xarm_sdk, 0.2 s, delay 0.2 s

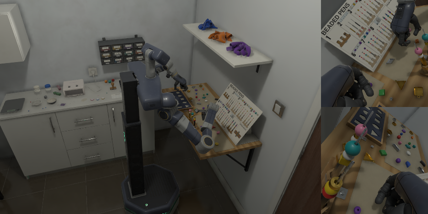R 424 -57 919, -1 -1 -100, 21 98 -1, 14, tips 18 27 106, 17 67 108, 6 43 74, -10 40 66, -21 39 60. L 321 192 1067, 0 -1 -100, -86 50 0, 16, tips 17 -25 107, 17 -69 108, 7 -44 74, -10 -40 66, -21 -39 60. Base. Camera -297 -1358 2062, 23 79 -57, 96 -28 0
right.set_servo_cartesian([424.5, -57.3, 918.5, -179.4, -0.4, 167.9])
right.set_gripper_position(122)
right.move_thumb(17.8, 26.6, 106.4)
right.move_index(17.3, 67.5, 107.6)
right.move_middle(6.1, 43.2, 73.7)
right.move_ring(-9.7, 39.8, 65.9)
right.move_little(-21.0, 38.7, 59.8)
left.set_servo_cartesian([321.3, 191.6, 1066.6, -179.9, -0.3, -120.1])
left.set_gripper_position(142)
left.move_thumb(16.8, -25.1, 106.8)
left.move_index(17.0, -68.9, 108.0)
left.move_middle(6.6, -43.5, 74.4)
left.move_ring(-9.7, -40.1, 65.9)
left.move_little(-21.4, -39.3, 59.7)
base.move(0.0, 0.0, 0.0)

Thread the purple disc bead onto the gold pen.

right.set_servo_cartesian([429.2, -49.0, 890.0, -180.0, -0.4, 169.7])
right.set_gripper_position(121)
right.move_thumb(17.8, 26.5, 106.4)
right.move_index(17.2, 66.9, 107.5)
right.move_middle(6.1, 43.5, 73.1)
right.move_ring(-9.8, 39.8, 65.8)
right.move_little(-20.8, 38.6, 59.9)
left.set_servo_cartesian([321.3, 191.1, 1066.9, -180.1, -0.3, -120.1])
left.set_gripper_position(138)
left.move_thumb(16.8, -24.6, 106.3)
left.move_middle(6.7, -43.5, 73.6)
left.move_ring(-9.8, -40.5, 65.8)
left.move_little(-21.2, -39.3, 59.7)
base.move(0.0, 0.1, 0.0)
